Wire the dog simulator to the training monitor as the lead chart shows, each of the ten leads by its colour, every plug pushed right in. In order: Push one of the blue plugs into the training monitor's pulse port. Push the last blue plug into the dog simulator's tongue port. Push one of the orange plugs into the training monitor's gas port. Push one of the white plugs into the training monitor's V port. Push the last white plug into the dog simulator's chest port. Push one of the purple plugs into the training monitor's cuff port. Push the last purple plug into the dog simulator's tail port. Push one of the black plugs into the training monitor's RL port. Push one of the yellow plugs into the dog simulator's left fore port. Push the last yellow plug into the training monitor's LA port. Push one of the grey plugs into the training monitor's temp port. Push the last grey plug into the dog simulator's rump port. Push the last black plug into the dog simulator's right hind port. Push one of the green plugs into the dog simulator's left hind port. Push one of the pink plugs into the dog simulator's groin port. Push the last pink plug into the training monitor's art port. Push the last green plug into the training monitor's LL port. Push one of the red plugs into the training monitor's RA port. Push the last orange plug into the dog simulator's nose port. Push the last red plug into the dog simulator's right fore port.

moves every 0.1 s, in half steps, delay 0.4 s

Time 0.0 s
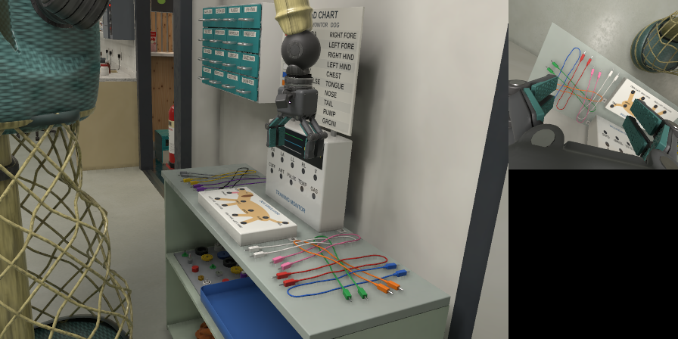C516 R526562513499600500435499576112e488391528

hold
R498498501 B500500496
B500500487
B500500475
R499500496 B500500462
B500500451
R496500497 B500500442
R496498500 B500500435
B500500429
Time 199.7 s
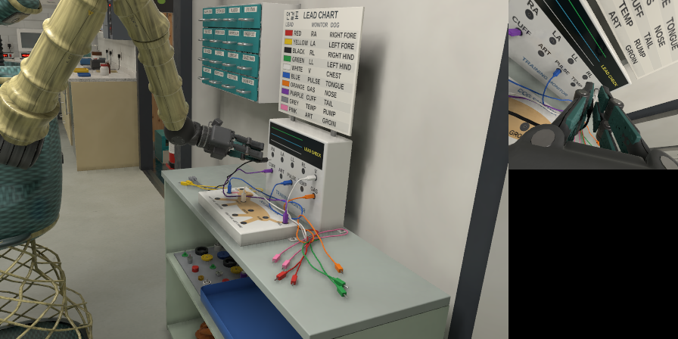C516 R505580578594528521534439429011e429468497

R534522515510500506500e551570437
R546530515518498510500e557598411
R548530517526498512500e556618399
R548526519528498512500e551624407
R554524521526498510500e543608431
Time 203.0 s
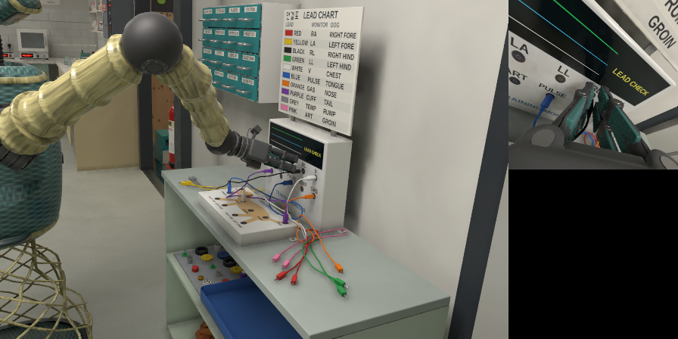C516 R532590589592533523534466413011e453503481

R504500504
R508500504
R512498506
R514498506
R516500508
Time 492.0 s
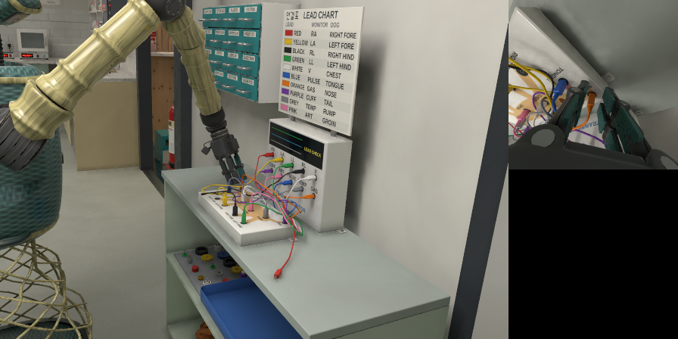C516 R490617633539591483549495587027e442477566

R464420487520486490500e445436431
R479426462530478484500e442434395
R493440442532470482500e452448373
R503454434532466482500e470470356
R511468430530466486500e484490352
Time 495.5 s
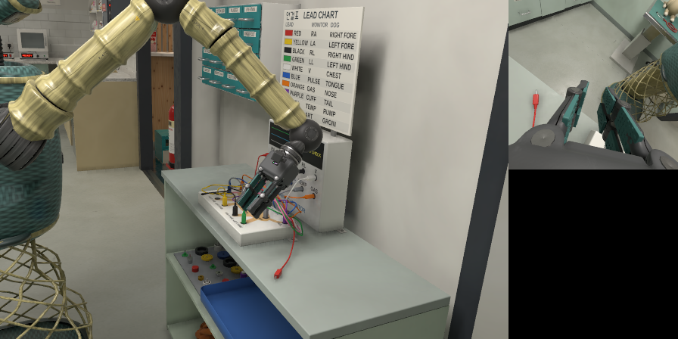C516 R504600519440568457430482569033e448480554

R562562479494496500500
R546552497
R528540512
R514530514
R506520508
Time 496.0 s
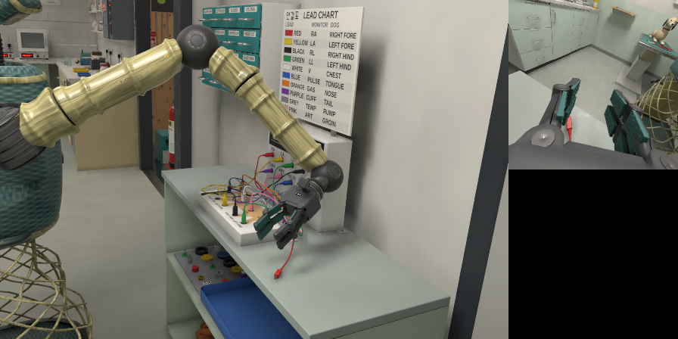C516 R519615505436544437430499571054e468513564

R500512504
hold
hold
hold
hold
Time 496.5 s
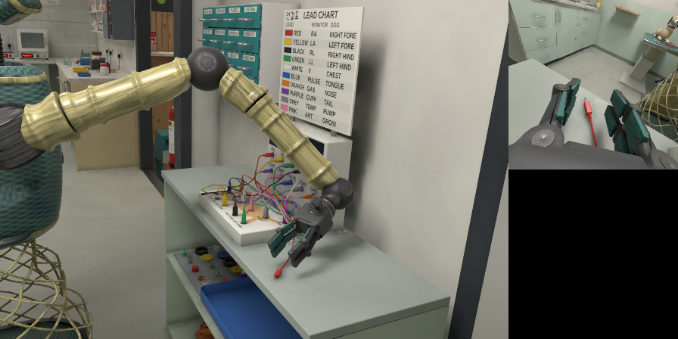C516 R525623505437544436429500570054e471520564

R500500500500500500473
R498500498
R494502498500502500500
R492504496
R494504496
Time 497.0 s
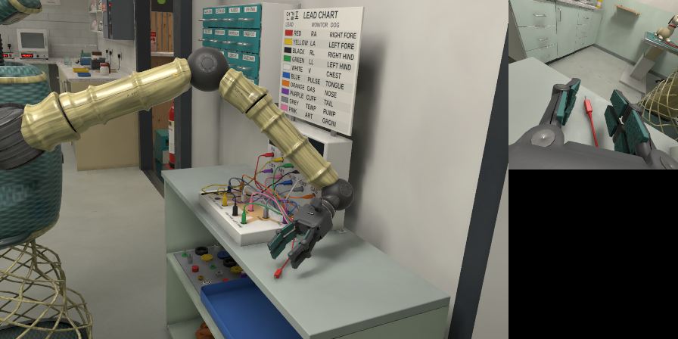C516 R525623505437544436428500570051e471521564

R494504496
R494504498
R496506500
R498508500
R500508500
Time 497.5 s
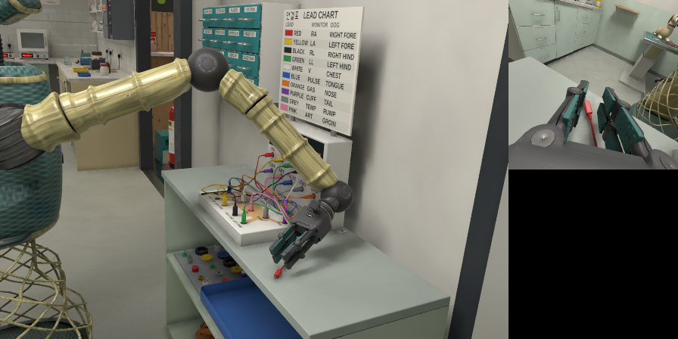C516 R524624504437544436429500571027e471521564

R500508500
R498508502
R498510502
R498510502
R500508500
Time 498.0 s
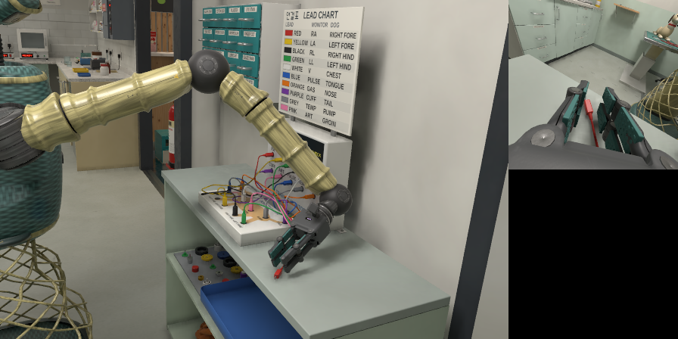C516 R523627504437544436429500571027e471522563

R500508500
R498508500
R500498500
R500498500500500500500
hold
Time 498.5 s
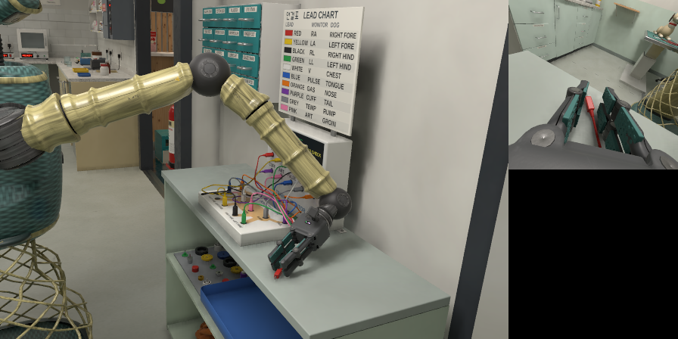C516 R523630504437544436429500571027e472524563

R498498502
hold
hold
R500500500500500500473
hold
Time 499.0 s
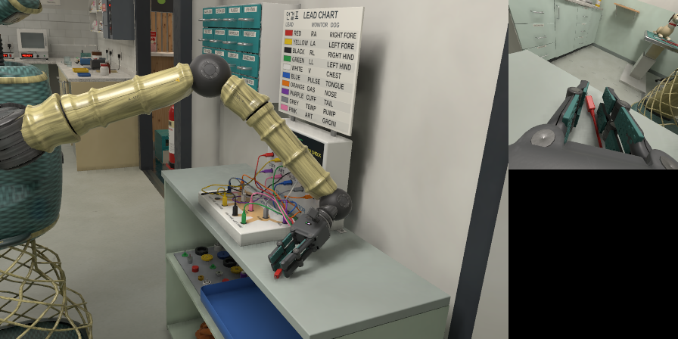C516 R523630504437544436429500571027e472524563

hold
hold
hold
hold
R498498502500500500510
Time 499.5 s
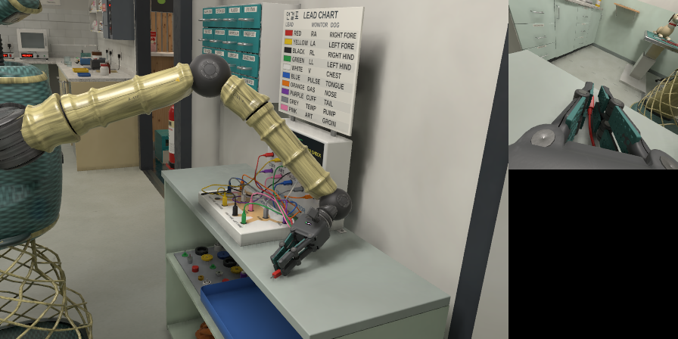C516 R523630504437544436429500571011e472524563

R498498502500500500507
hold
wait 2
R498500500
hold
hold
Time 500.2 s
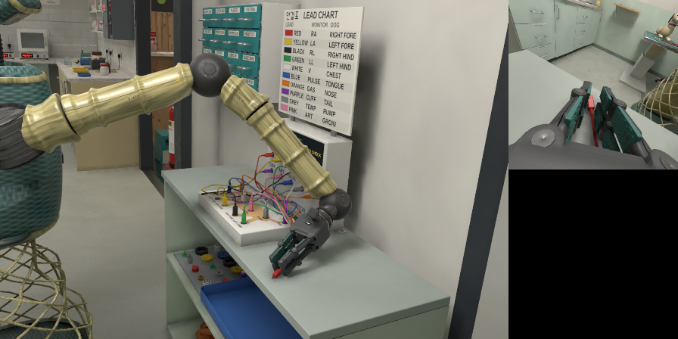C516 R523630504436544436429500571018e472524563

R500498500500500500482
hold
hold
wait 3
R498480500
R498456504
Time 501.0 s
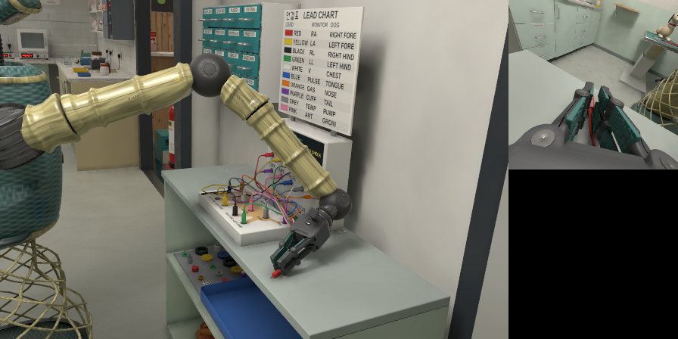C516 R523630504436544437429500571011e472524563

R494434514504504498500
R490422526512510498500
R488426532522518498500
R485436536528526498500
R485446538530530496500
R483450542532532492500
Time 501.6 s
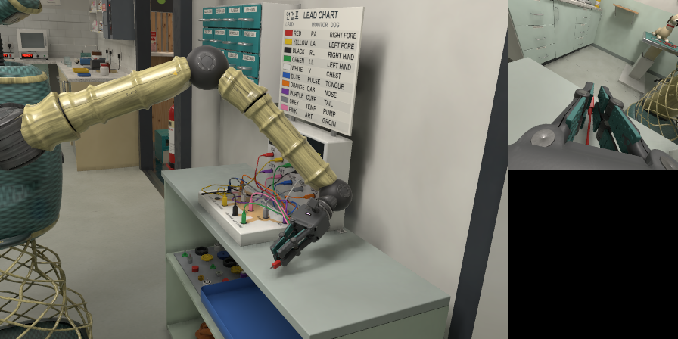C516 R522619506436546439430498572011e468513562

R477452548532532488500
R471454552530530484500
R467456559528530480500
R461458565524528476500
R457460569520524470500
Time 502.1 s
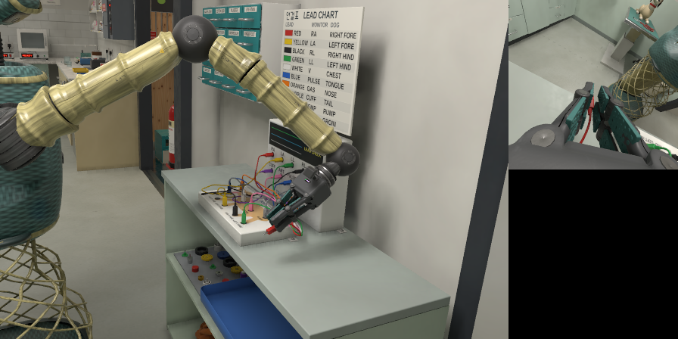C516 R518603517428562471449480584011e461496547

R453464573519520466500
R451468575515514464500
R449472575511510462500e398416508
R447476575509506460500e394422516
R447478575507502458500e392428518
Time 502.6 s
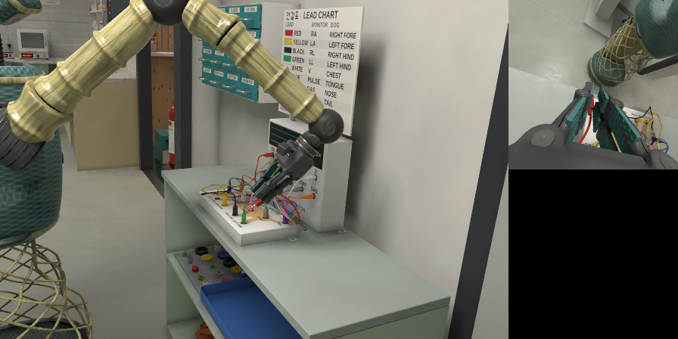C516 R508592534441581503464470588011e442472539

R447482575507498458500e394438518
R449488575505496460500e398448516
R451494573505494462500e406458513
R455496567505494464500
R467498553504496472500
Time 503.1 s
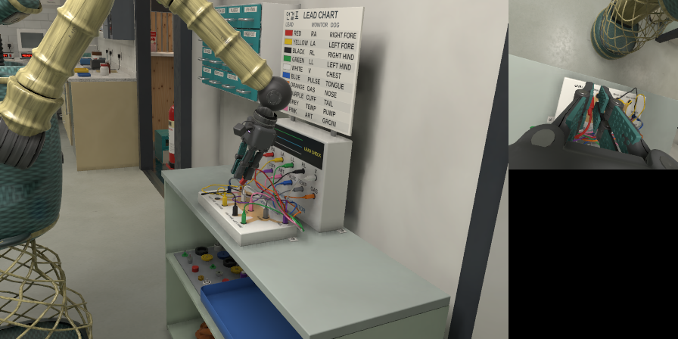C516 R495586553471595514460475588011e419454542

R477498538504496482500
R490498518502496492500
R496498506502498496500
hold
hold
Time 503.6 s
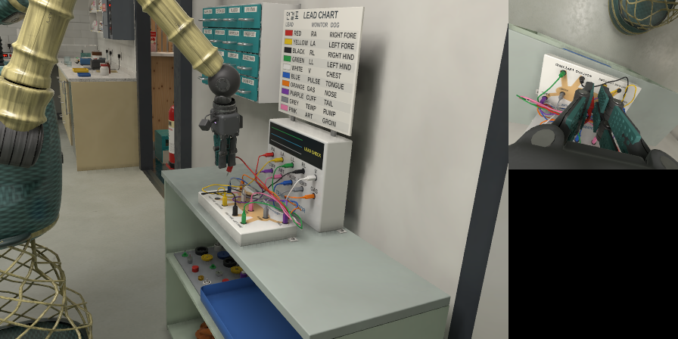C516 R482584573506598517449488585011e394443546

hold
R492504518500498492500
R481508538502496484500
R471510552504494478500
R469514560506492474500
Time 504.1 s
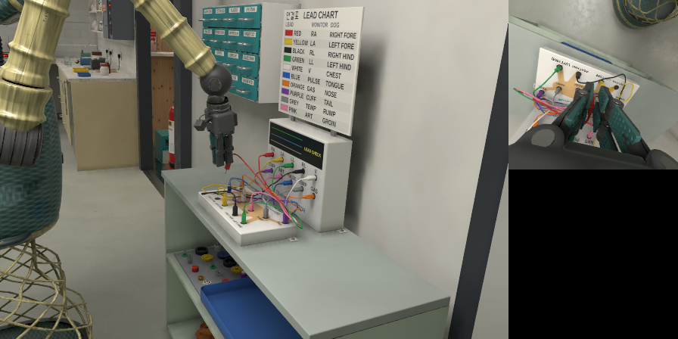C516 R481584574508598518448489585011e393443545

R471520562506492474500
R475526560506492478500
R479536556506494484500
R485548546504496490500
R491558536504498494500
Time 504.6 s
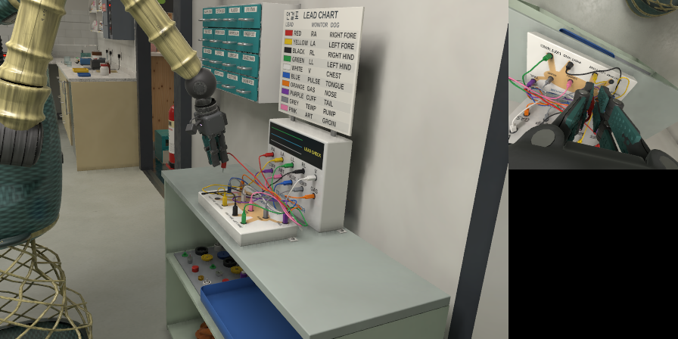C516 R476588587525594522443496582011e388442547

R496562528
R498554514
R500544504
R498534502
R500530500
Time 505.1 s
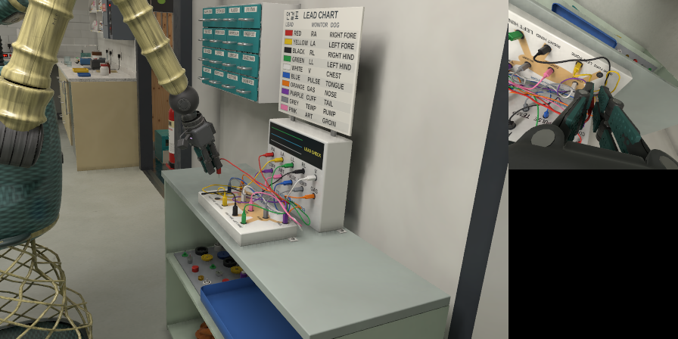C516 R472598599534590526439500579011e397445549

R500522500
R500514500
R498506500
hold
hold
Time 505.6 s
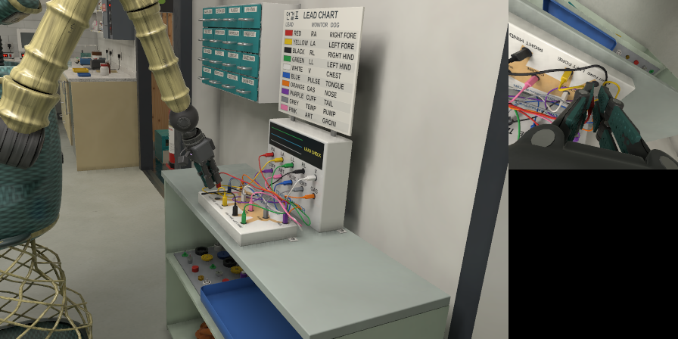C516 R472610601534590527439499579011e410451551

hold
R500500500
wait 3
R498504500504500502500
R498508500510500506500
R500510500514500508500
R500510500512498508500
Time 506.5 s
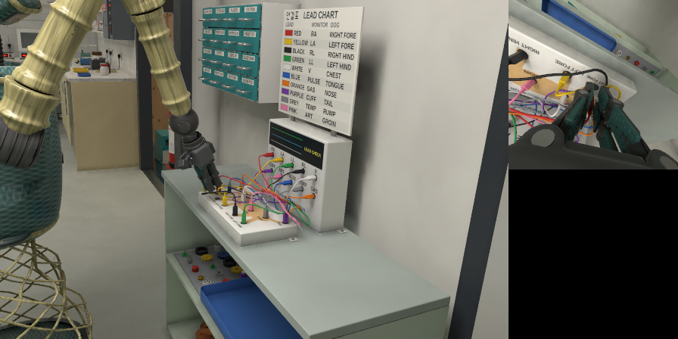C516 R472612601534590527439499579011e413452551

R498508500508498504500
R498506502
R498506502500500500500
R500506500
R500504500
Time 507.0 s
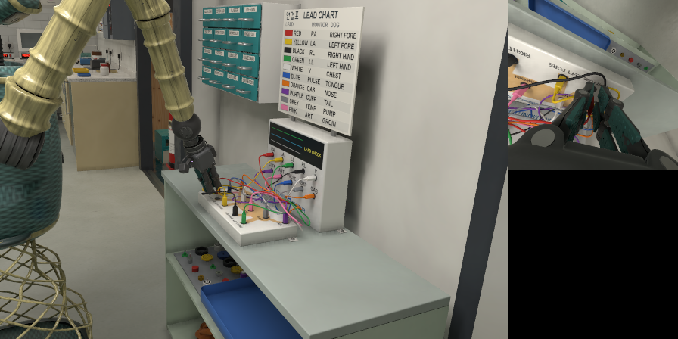C516 R471615601529589535439489579011e422456536

R500504500
R500506500
R500506500
R500508500
R500508500
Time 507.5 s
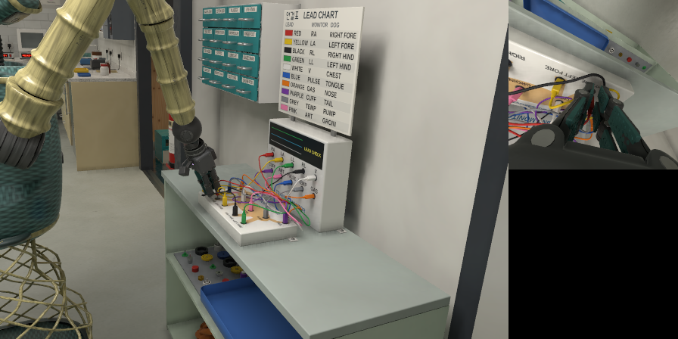C516 R471616601529589536439488579011e424457536

hold
R500504500
hold
hold
R500504500
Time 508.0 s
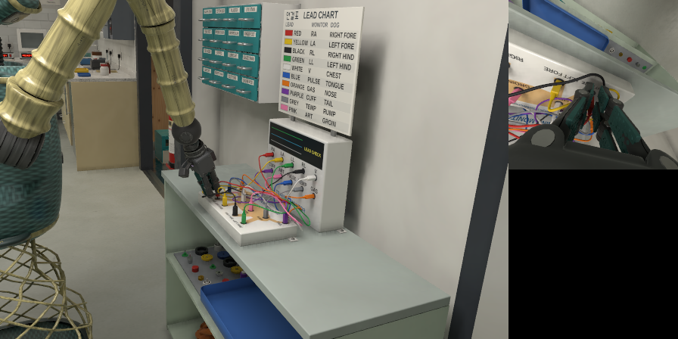C516 R471617601529589536439488579011e425458535

R500508500
R500512500
R500514500
R500516500
R500518502
R500520502
R500518500
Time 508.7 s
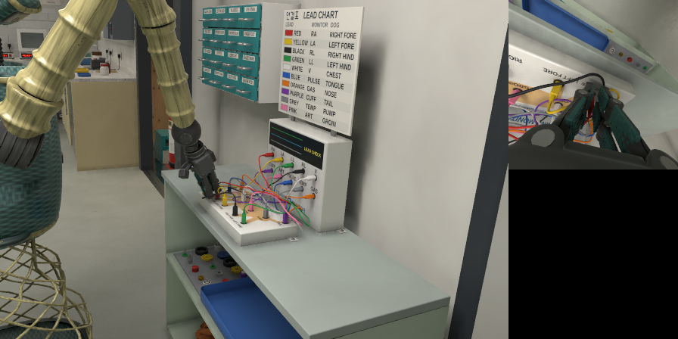C516 R471618601530588536439488579011e427459535

R500520500
hold
R502502502498500504500
hold
hold
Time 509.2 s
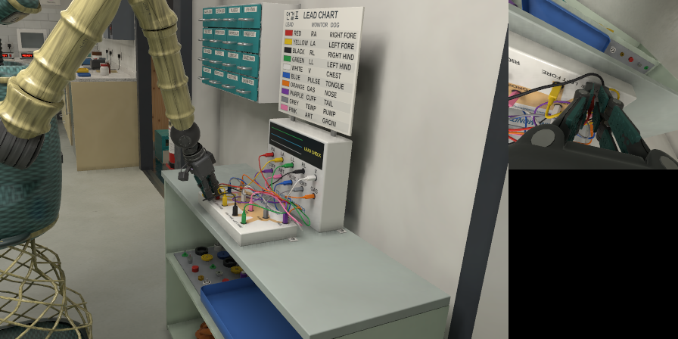C516 R471619601531588536439489579011e428460534

hold
R500502500
hold
R500502500498500502500
hold
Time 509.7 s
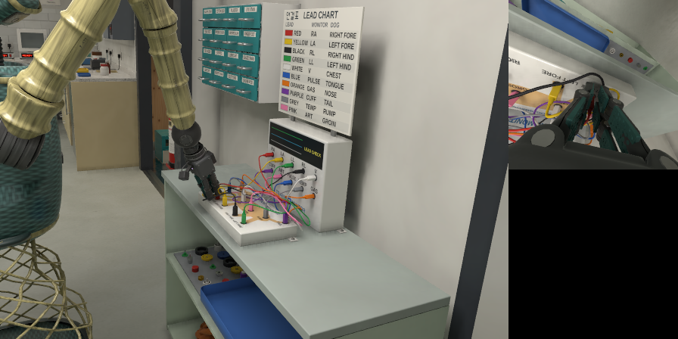C516 R471619601530589536439489579011e427460535

R498502500500500502516
hold
R500502500
hold
R500496502
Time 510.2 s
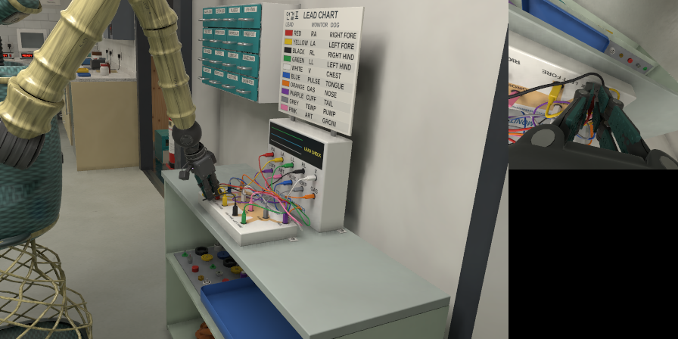C516 R471619601529589535439489579011e427460535

R500490500
R500488500
hold
R500498500
R500500500
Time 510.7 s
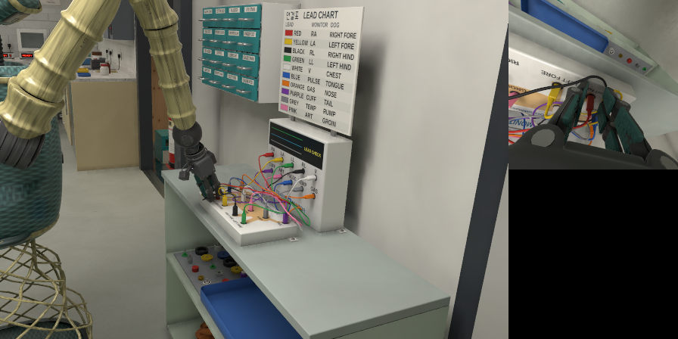C516 R471619601528589536439488578027e427459535

hold
R496492498
R492478492
R484460484
R476440474
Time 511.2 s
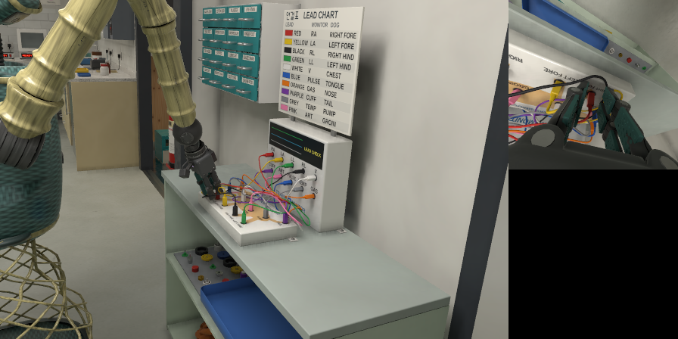C516 R471618601528589536439488578027e425458535

R483426464496502498517
R495418450492502496500
R515420440488500496540
R535432433484500494533
R541450441484500494540e429476551
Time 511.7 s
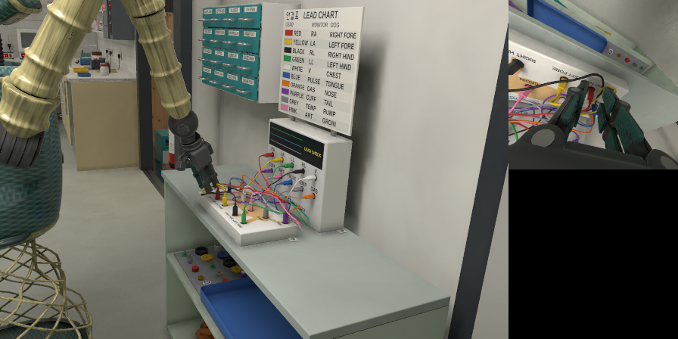C516 R468609597528589536439488578027e415452531

R527468462488500496524e447484575
R518478478e459492579
R516482482494500496500e467498567
R516484480494500496500e475498552
R514484478494502498510e479498542
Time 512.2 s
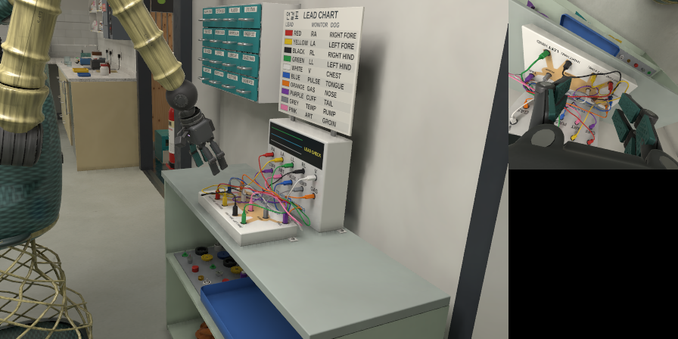C516 R474589580533591526439500579099e387440538

R514482480494500498500e481500534
R514482482494500496500
R508490488
R502498496
hold
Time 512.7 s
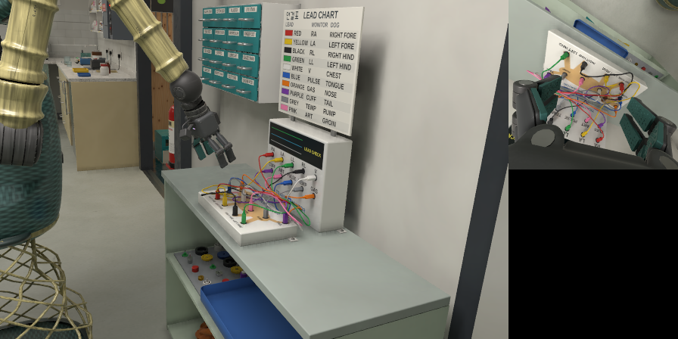C516 R478584574535591521439505579112e380440551

hold
hold
hold
hold
hold
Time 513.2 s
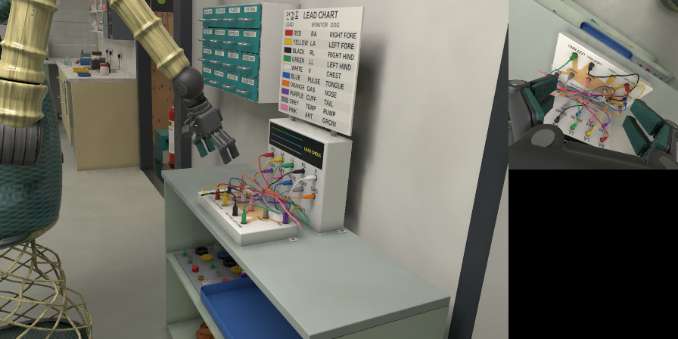C516 R479583572537591519439508579112e379440552

hold
hold
hold
hold
hold
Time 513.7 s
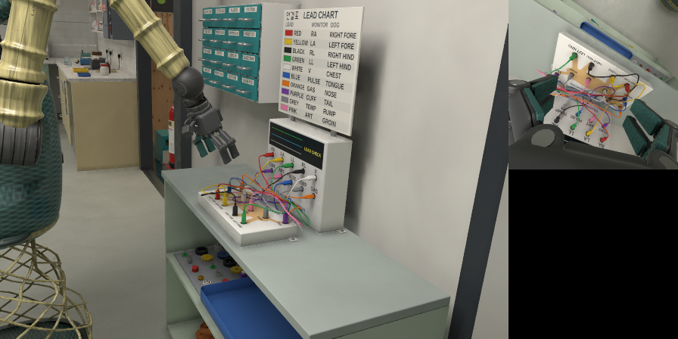C516 R479583572537591519439508579112e379440552

hold
hold
hold
hold
hold
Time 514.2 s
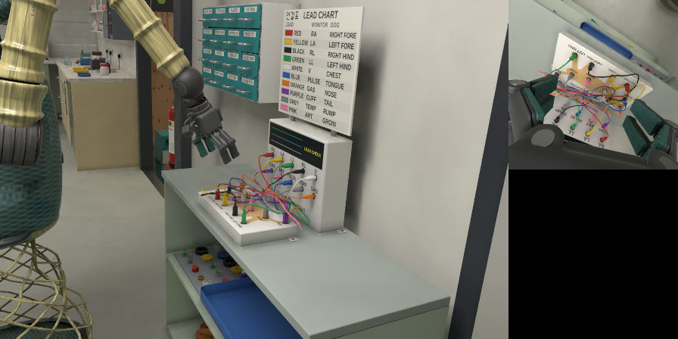C516 R479583572537591519439508579112e379440552

done
